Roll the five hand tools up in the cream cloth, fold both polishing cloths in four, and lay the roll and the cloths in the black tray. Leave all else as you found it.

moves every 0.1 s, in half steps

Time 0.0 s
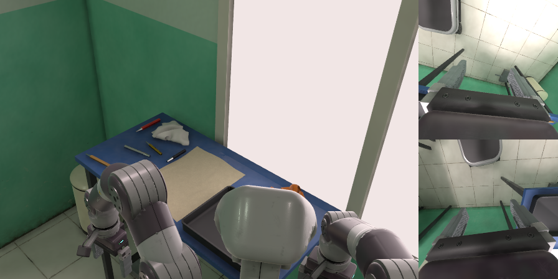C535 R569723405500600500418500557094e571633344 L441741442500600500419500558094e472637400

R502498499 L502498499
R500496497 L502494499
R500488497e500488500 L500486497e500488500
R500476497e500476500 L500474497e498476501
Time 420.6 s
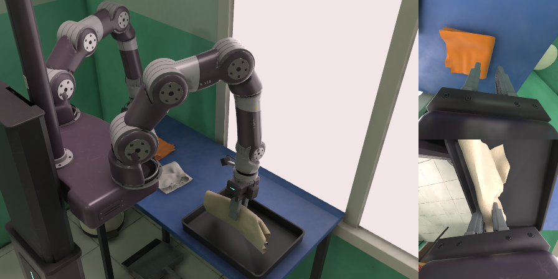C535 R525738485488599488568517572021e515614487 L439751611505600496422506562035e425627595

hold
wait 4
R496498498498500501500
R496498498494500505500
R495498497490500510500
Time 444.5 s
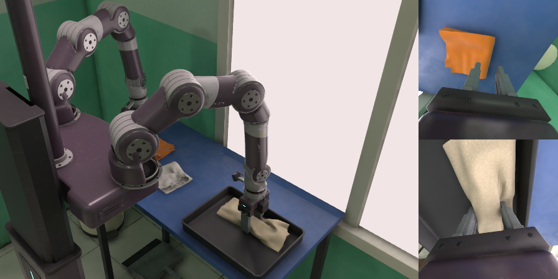C535 R539763501501600500569499573053e524638494 L439751611505600496422507562035e425627595

hold
R499500498500500500490
R499500498500500500490
R499498498500500503490
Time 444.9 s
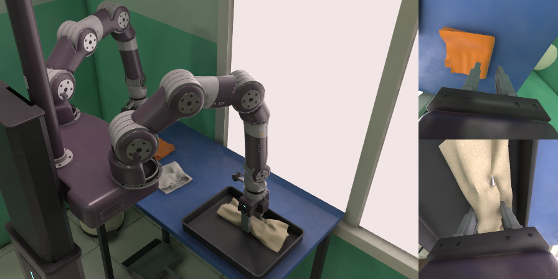C535 R539763501501600500569499573050e524638494 L439751611505600496422507562035e425627595

hold
R499500498500500500500
hold
hold
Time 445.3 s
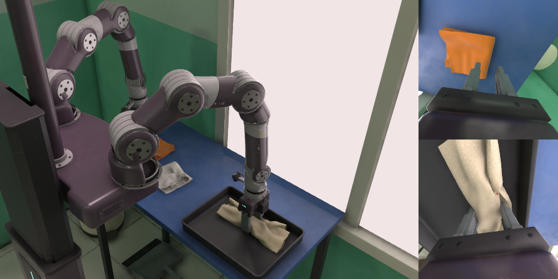C535 R539763501501600501569499573050e524638494 L439751611505600496422507562035e425627595

hold
hold
hold
hold
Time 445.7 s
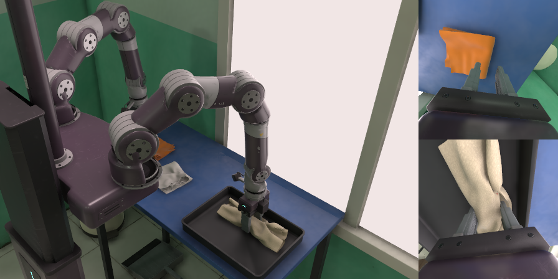C535 R539763501501600501569499573050e524638494 L439751611505600496422506562035e425627595

hold
hold
hold
hold
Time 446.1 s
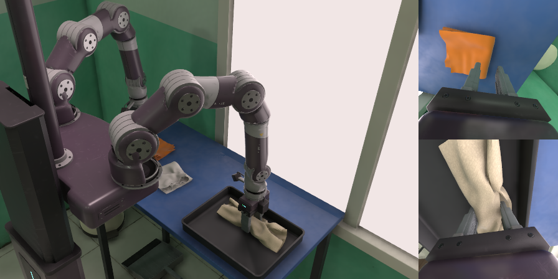C535 R539763500500600500569499573050e524638494 L439751611505600496422507562035e425627595

hold
hold
hold
hold
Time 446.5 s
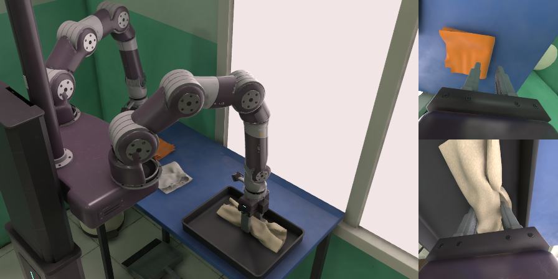C535 R539763501501600501569499573050e524638494 L439751611505600496422507562035e425627595

hold
hold
hold
hold
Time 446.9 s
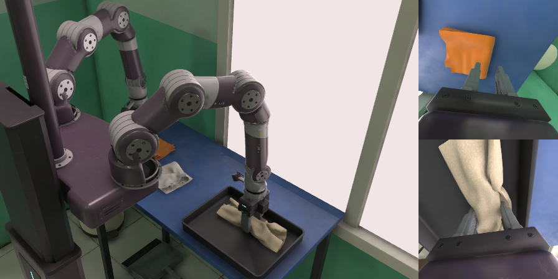C535 R539763501500600501569499573050e524638494 L439751611505600496422507562035e425627595

hold
hold
hold
hold
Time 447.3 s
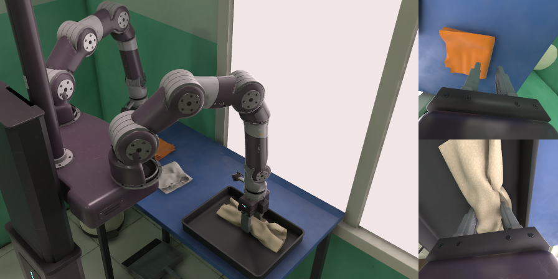C535 R539763501500600501569499573050e524638494 L439751611505600496422507562035e425627595

hold
hold
hold
hold
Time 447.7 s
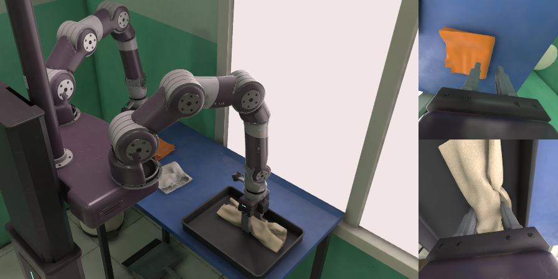C535 R539763501500600501569499573050e524638494 L439751611505600496422507562035e425627595

hold
hold
hold
hold
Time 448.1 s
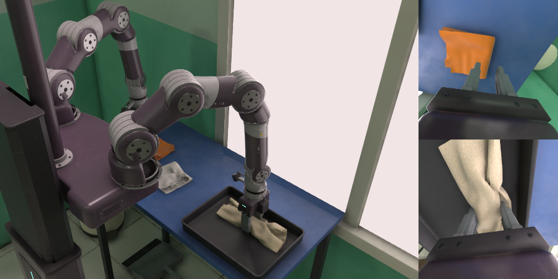C535 R539763501501600501569499573050e524638494 L439751611505600496422507562035e425627595

hold
hold
hold
hold
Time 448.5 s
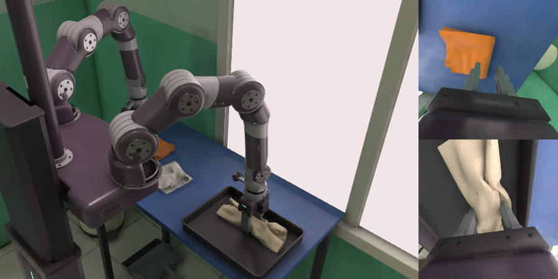C535 R539763501500600501569499573050e524638494 L439751611505600496422507562035e425627595

hold
hold
hold
hold
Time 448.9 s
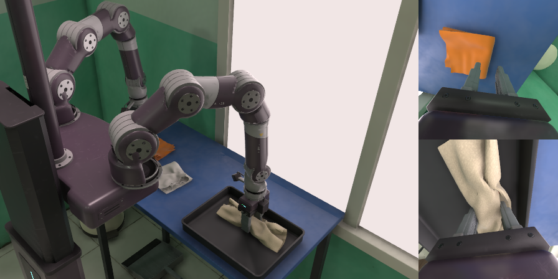C535 R539763501500600501569499573050e524638494 L439751611505600496422507562035e425627595

hold
hold
hold
hold
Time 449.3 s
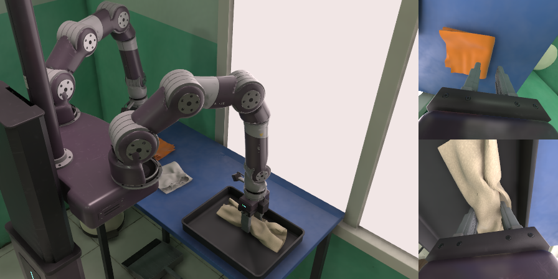C535 R539763501500600501569499573050e524638494 L439751611505600496422507562035e425627595

hold
hold
hold
hold
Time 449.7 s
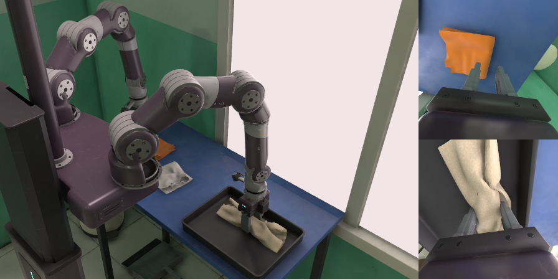C535 R539763501500600501569499573050e524638494 L439751611505600496422507562035e425627595

hold
hold
hold
hold
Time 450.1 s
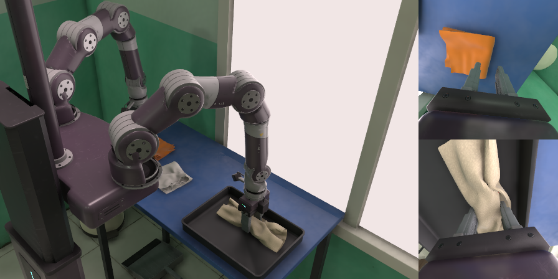C535 R539763501500600501569499573050e524638494 L439751611505600496422507562035e425627595

hold
hold
hold
hold
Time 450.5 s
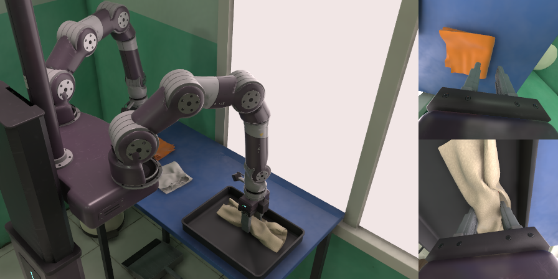C535 R539763501500600501569499573050e524638494 L439751611505600496422507562035e425627595

hold
hold
hold
hold
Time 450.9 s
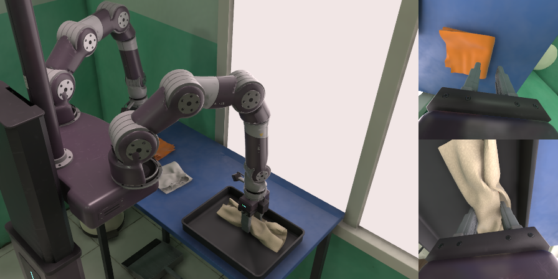C535 R539763501500600501569499573050e524638494 L439751611505600496422507562035e425627595

hold
hold
hold
hold
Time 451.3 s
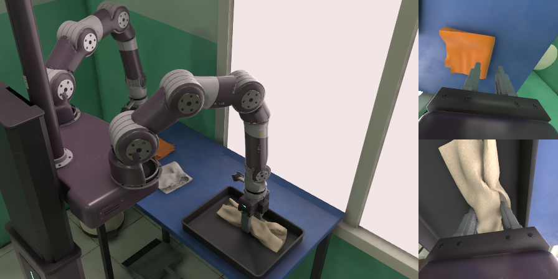C535 R539763501501600501569499573050e524638494 L439751611505600496422507562035e425627595

hold
hold
hold
hold
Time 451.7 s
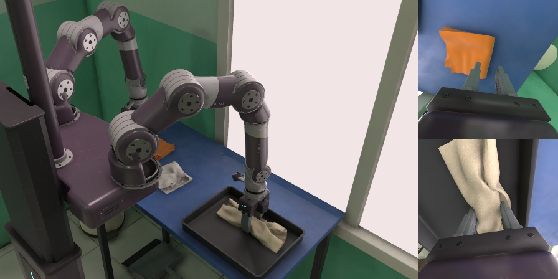C535 R539763501500600501569499573050e524638494 L439751611505600496422507562035e425627595

hold
hold
hold
hold
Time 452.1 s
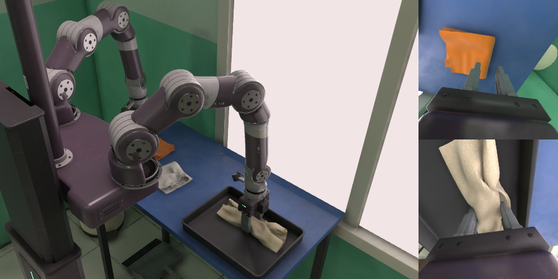C535 R539763501500600501569499573050e524638494 L439751611505600496422507562035e425627595

hold
hold
hold
hold
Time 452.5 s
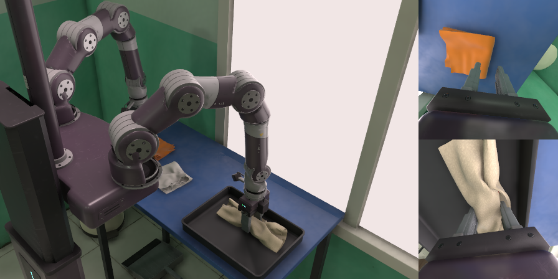C535 R539763501500600501569499573050e524638494 L439751611505600496422507562035e425627595

hold
hold
hold
hold
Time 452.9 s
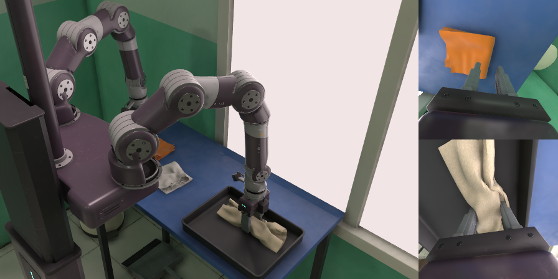C535 R539763501501600501569499573050e524638494 L439751611505600496422506562035e425627595

hold
hold
hold
hold
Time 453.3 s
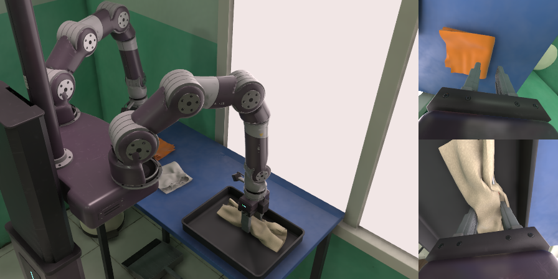C535 R539763501500600501569499573050e524638494 L439751611505600496422507562035e425627595

hold
hold
hold
hold
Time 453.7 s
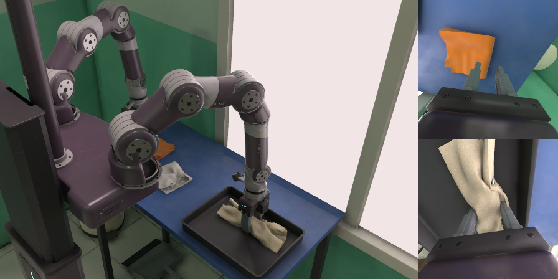C535 R539763501500600501569499573050e524638494 L439751611505600496422506562035e425627595

hold
hold
hold
R496502498500500500490
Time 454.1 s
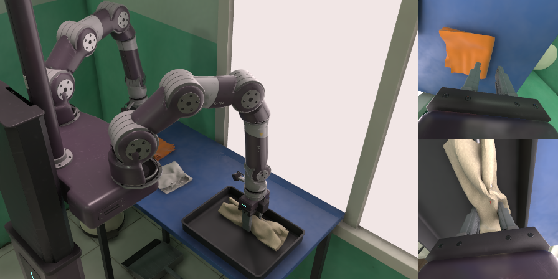C535 R539762501500600501569499573041e524637494 L439751611505600496422507562035e425627595

R499502498500500500490
R499500498500500500490
R495502497498500501490
R496502498500500500490
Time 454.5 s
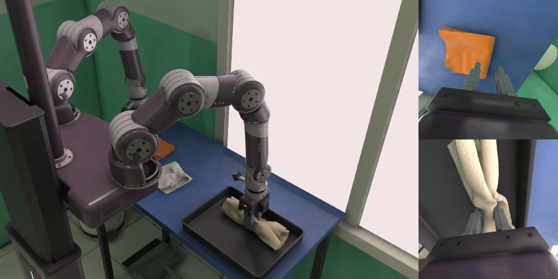C535 R540762501500600500569499573026e524637494 L439751611505600496422507562035e425627595

R496502498500500500490
R498500497500500500490
R498500497500500500490
R498500497500500500490
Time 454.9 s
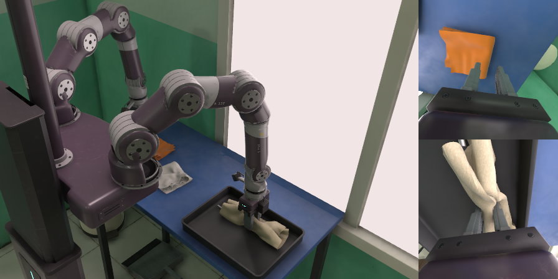C535 R539763501500600501569499573025e524638494 L439751611505600496422507562035e425627595

hold
hold
hold
hold
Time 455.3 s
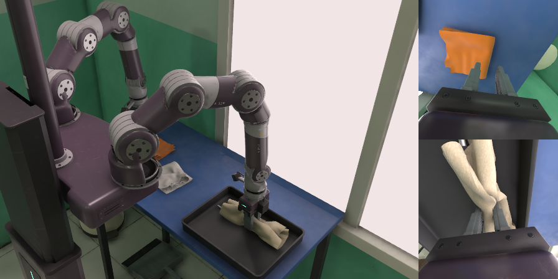C535 R539762501500600501569499573025e524638494 L439751611505600496422507562035e425627595

hold
hold
hold
hold
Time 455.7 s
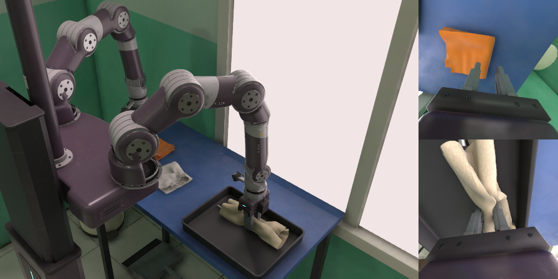C535 R539762501500600501569499573025e524638494 L439751611505600496422507562035e425627595

hold
hold
hold
hold
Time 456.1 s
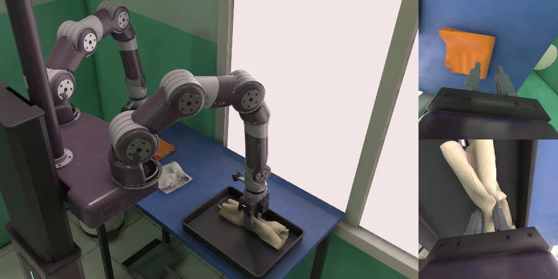C535 R539762501500600501569499573025e524638494 L439751611505600496422507562035e425627595

hold
hold
hold
hold
